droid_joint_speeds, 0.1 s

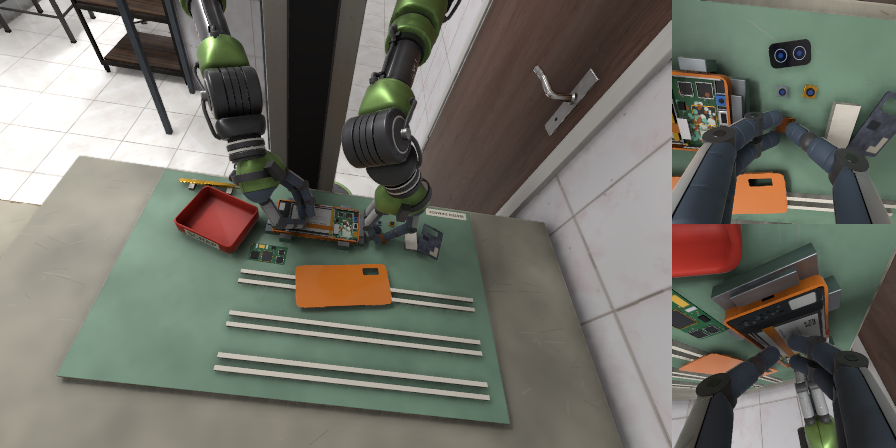R joints -26 -8 84 -2 -27 -120, 443 37 892, 8 63 -77, -96 26 11, 8, tips 0 -13 145, 12 12 147, -12 12 147. L joints -14 1 78 -38 -89 -74, 447 199 870, 0 -2 -100, 3 100 -2, 4, tips 0 10 145, 12 -10 147, -12 -10 146. Torso joints 827. Base. Camera 797 59 1388, -57 7 -82, -6 99 13

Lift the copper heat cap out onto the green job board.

[0.00, 0.00, 0.00, 0.00, 0.00, 0.00, 0.91, 0.000, 0.000, 0.000, 0.000, 0.000, 0.000, 0.000, 0.000, 0.000, 0.00, 0.00, 0.00, 0.00, 0.00, 0.00, 0.96, 0.000, 0.045, 0.010, 0.000, -0.035, 0.005, 0.000, -0.030, 0.005, 0.000, 0.000, 0.000, 0.00]
